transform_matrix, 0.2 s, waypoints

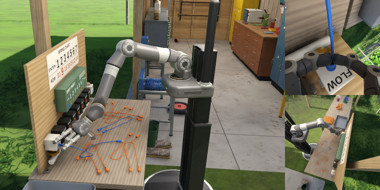R 791 321 118, 67 33 -66, 18 80 58, 0, tips 0 -13 157, 30 112 167, 0 9 159, -30 112 168. Base. Camera 589 1739 1005, -15 -91 -38, -99 15 3
matrix: -0.717 0.176 0.674 0.791 0.506 0.797 0.331 0.321 -0.479 0.578 -0.660 0.118; gripper: 0.000; thumb: 0.000 -0.013 0.157; index: 0.030 0.112 0.167; middle: 0.000 0.009 0.159; ring: -0.030 0.112 0.168
base: 0.000 0.000 0.000

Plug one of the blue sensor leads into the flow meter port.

matrix: -0.714 0.175 0.678 0.800 0.507 0.797 0.329 0.318 -0.483 0.579 -0.657 0.122; thumb: 0.000 0.007 0.143; index: 0.030 0.105 0.172; middle: 0.000 -0.022 0.134; ring: -0.030 0.106 0.171
